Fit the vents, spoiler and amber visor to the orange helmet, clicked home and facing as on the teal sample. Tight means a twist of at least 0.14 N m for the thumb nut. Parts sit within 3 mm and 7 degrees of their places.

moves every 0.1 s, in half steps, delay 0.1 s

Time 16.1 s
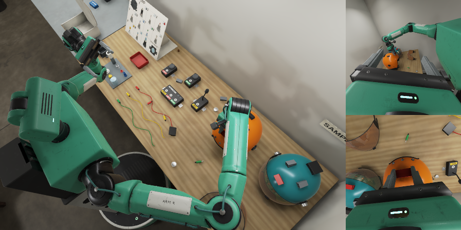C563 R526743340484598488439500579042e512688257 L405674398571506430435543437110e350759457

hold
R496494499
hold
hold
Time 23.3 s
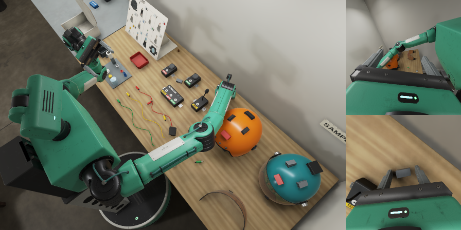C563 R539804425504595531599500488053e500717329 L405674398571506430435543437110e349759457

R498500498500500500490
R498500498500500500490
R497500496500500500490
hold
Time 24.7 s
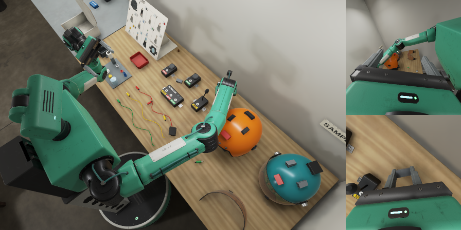C563 R539793425502595532600500493038e503710326 L405674398571506430435543437110e349759457

R506392468507472503500
R510394455507472503500
R512398443507474503500
R512404435507476503500
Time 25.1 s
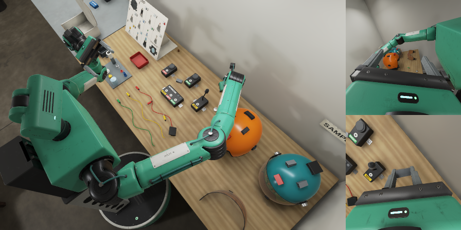C563 R541771419494593536599502513038e509699315 L405674398571506430435543437110e349759457

R513408428507478505500e517464428
R514412422507480505500e515468428
R515418416507482505500e513472426
R516422412507482503500
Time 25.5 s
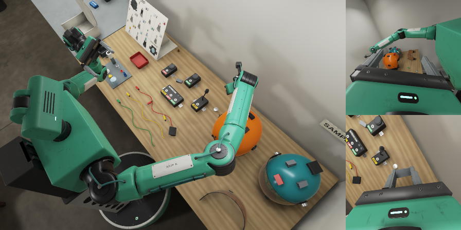C563 R544751404486591539596502529038e513691298 L405674398571506430435543437110e350759458

R516428410507482503500
R517432407507484505500
R517436403507484505500
R518442399507484503500
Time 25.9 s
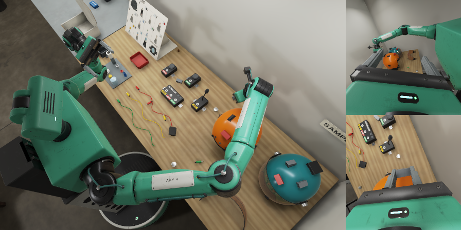C563 R547736385479588542591502541038e515686280 L405674398571506430435543437110e350759458

R515450397509486504500
R515458395511486504500
R515470393511486504500e488504427
R511490396513488504500
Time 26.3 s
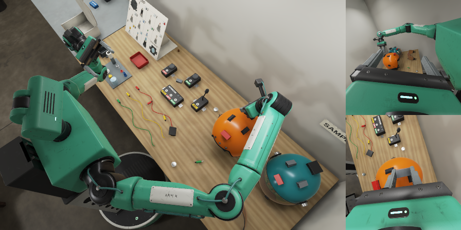C563 R551725363472585545586501551038e513687262 L405674398571506430435543437110e350759457

R509510405515488503500
R504530422515490503500
R501540441513492504500
R497538464511496502500
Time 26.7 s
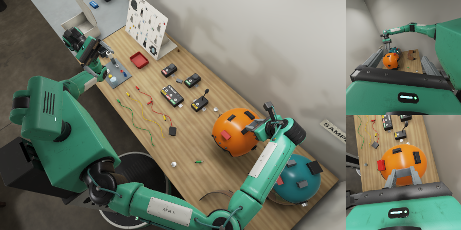C563 R553727343466579551581497558038e510691246 L406674398571507430435543437110e350759457

R497528482506498501500
R495514495
hold
hold
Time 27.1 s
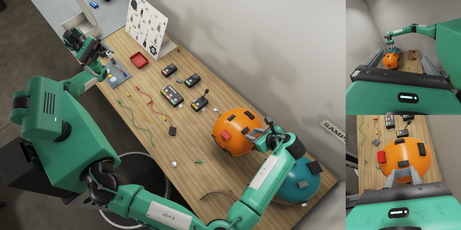C563 R553733338464576554580495559038e508695241 L406674398571507430435543437110e350759457

hold
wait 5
R496496503
hold
hold
